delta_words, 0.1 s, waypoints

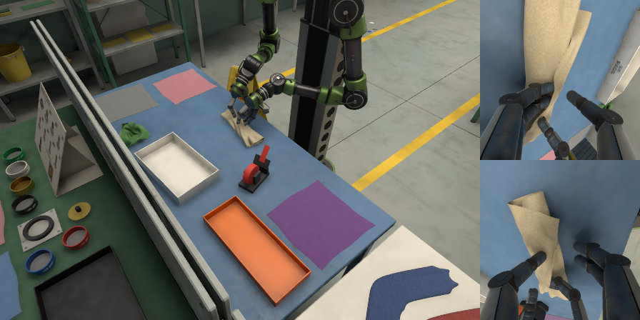R -30 908 1193, -3 95 -31, 83 20 52, 41, tips 0 -29 146, 12 29 147, -12 29 146. L -21 891 1110, -56 79 -25, -58 -59 -56, 19, tips 0 19 145, 12 -17 146, -12 -17 146. Base. Camera 944, -2 72 69, 100 3 0

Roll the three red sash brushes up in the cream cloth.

R down 1 tipaway 0 close 1t500500499i500500500m500500500 L right 3 up 1 near 15 tipaway 1 cw 1 tipright 3 open 2t500501500i500499500m500499500 B500500500
